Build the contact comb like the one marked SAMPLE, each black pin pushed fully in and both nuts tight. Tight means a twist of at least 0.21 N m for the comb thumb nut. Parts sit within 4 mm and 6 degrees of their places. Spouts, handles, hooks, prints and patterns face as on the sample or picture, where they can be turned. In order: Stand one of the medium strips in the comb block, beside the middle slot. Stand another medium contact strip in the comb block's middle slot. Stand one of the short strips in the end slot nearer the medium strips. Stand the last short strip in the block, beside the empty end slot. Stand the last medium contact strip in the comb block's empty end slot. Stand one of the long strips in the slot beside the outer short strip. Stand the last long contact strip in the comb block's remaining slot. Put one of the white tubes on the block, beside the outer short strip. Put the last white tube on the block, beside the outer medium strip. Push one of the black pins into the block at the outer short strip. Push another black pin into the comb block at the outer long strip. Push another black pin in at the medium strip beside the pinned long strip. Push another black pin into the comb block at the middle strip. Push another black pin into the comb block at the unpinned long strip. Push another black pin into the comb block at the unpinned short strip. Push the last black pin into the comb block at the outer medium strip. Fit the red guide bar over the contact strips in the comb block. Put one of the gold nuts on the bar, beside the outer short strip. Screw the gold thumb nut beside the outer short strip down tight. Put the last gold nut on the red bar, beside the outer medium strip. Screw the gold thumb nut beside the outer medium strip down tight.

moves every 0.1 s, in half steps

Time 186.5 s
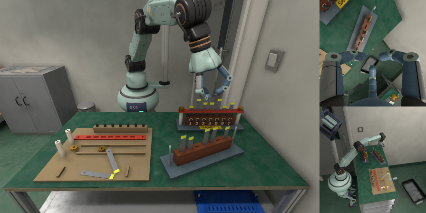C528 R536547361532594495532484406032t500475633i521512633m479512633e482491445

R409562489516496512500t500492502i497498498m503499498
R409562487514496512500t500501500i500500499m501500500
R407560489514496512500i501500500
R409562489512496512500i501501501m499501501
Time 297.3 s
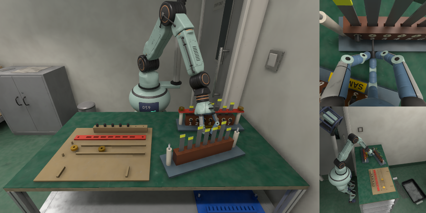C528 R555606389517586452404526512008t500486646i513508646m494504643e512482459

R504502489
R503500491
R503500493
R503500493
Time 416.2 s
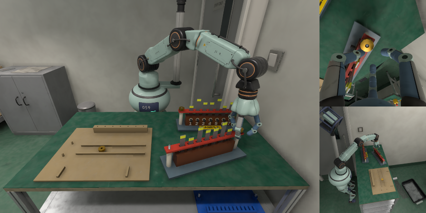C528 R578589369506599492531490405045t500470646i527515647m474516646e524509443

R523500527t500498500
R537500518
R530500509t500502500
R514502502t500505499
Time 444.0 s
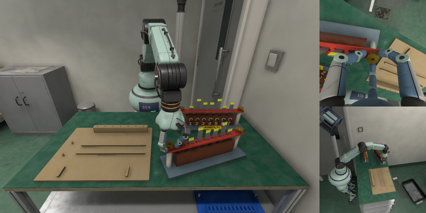C528 R505590352501600500400501504035t500474647i522512647m478513647e490501434

R500500500500486500500t500509497i488494495m512493495
R500500500500510500500t500502500i496498499m504498499
R500500500500552500500t500509497i488493495m511494495
R500500502500586500500t500511495i484491492m514492493
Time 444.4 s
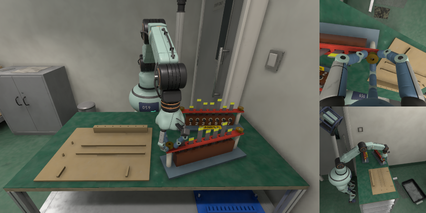C528 R505590352501600500400501509026t500478646i519510646m483510645e490501434

R502500502500602500500t500509496i487494493m511492494
R502498500500610500500t500507497i488495495m508493496
R502498500500610500500t500508497i487495494m508491495
R500498500500602500500t500504498i493497497m504496497
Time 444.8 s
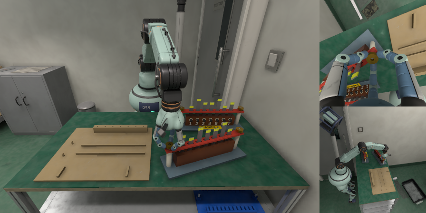C528 R505590353500600499443501582023t500480645i517509646m484511645e490501434

R498500498500564500500t500500499i500499500m501500500
R498500498500522500500t500498500i502501500m499501500
Rt500498500i502501500m499501500
R500500500
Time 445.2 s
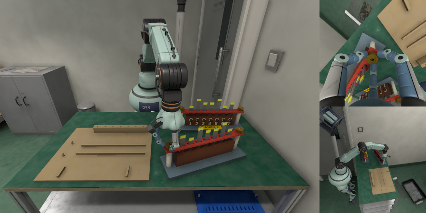C528 R505590352500600499469501595028t500477645i519510646m482513646e490501434

hold
hold
R500500500502488500500t500494500i506504500m493503500
R500500500504480499500t500493501i507505501m491503501
R500500498502484500500
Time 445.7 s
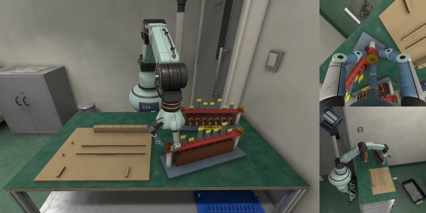C528 R505590352500600501462500593038t500473646i523513646m478514646e490502434

R494500503t500497501
R470498517
R447498533t500499500
R460498537t500499500
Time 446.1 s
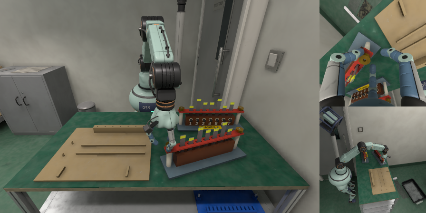C528 R501590355500600500459500591046t500468647i526515647m474515646e487497436

R488498538
R519498531t500501500
R541500526
R554500509
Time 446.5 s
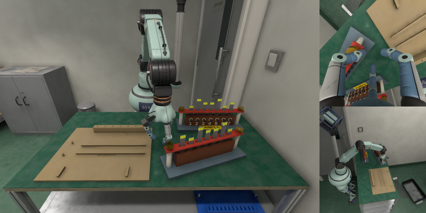C528 R498589362500600501460499592042t500474645i526515647m473516646e488491441

R553502491t500493502
R534504474t500491502
R509504466t500491502
R481502471t500493502
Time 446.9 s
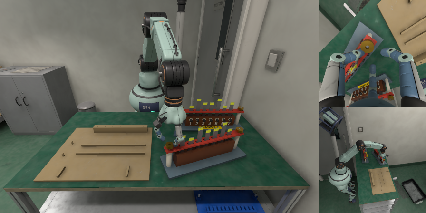C528 R507589359500600501459499591046t500468646i526515647m473516646e491496438

R462500478
R452500490
R452500502t500504499
R469500519t500507498
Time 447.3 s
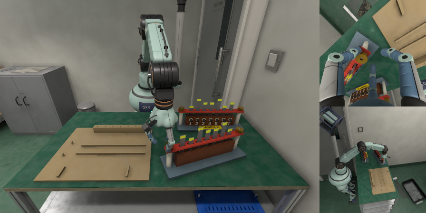C528 R498589356500600501459499591050t500462648i526515647m473516646e487497437

R493500532t500506498
R521498531t500504499
R541500526t500503500
R557502511t500499501
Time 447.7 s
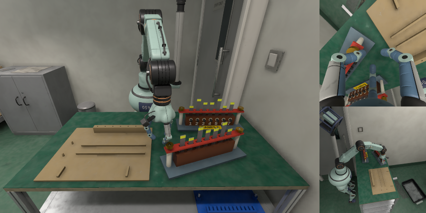C528 R500589363500600500460500592041t500475644i526515647m473516646e488492441

R556504493t500494502
R533504476t500491503
R507502468t500491503
R481500471t500497501
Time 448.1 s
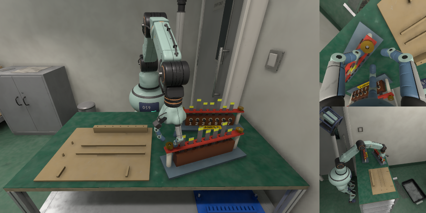C528 R507590360500600501459499591045t500470647i526515647m473516646e491495438

R460500476500500500500
R450502490t500502499
R452502504t500506498
R469500521t500508498
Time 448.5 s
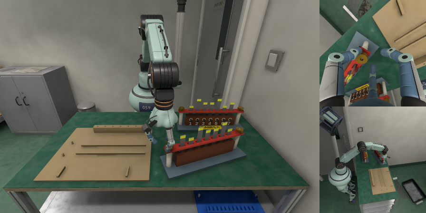C528 R500590356500600501459499591050t500462648i526515647m473516646e487497436

R491498532t500508498
R519498531t500503499
R541500526
R552500510t500498501
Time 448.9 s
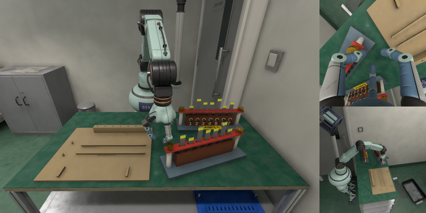C528 R499590362500600501460499592042t500474645i526515647m473516646e488492440

R552502493t500494502
R535504476t500492503
R509502466t500491503
R481502471t500496501
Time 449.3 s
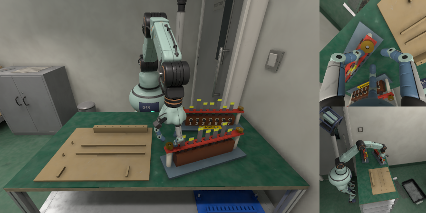C528 R507590359500600501459499591045t500470646i526515647m473516646e491496438

R460500478t500497501
R450502490t500501500
R450502502t500505499
R469500521t500508498
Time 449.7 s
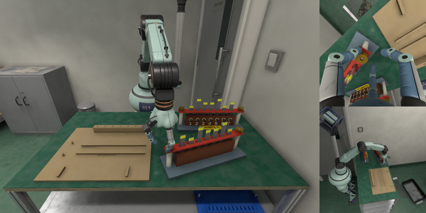C528 R500590356500600501459499591050t500462648i526515647m473516646e487497436

R491498534t500508498
R519498531t500503499
R541500526t500502500
R554500509
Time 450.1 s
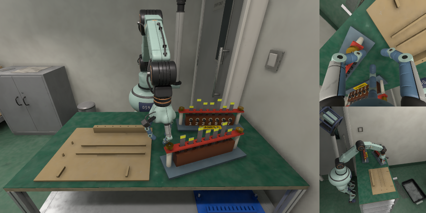C528 R499590362500600501460499592042t500474645i526515647m473516646e488492440

R551500491t500494502
R531502477t500491502
R509502468t500491502
R481502471t500494501
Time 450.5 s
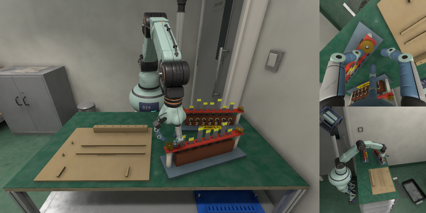C528 R507590359500600501459499591045t500469646i526515647m473516646e491496438

R464500476t500496501
R467502487
Rt500504500
Rt500506499
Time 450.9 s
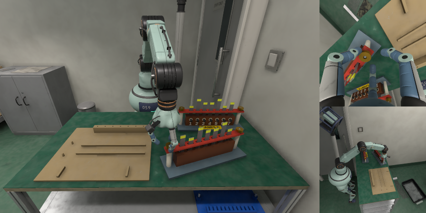C528 R502590356500600501459499591050t500462648i526515647m473516646e489498436

Rt500507499
R496500503t500508499
R481500505t500509498
R465500510t500510498
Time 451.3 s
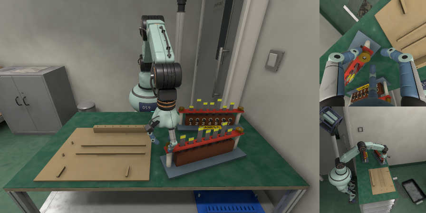C528 R501590356500600501459499591049t500463648i526515647m473516646e488498436

R471500523t500511497
R491498534t500510498
R519498531t500504499
R539500526t500501500
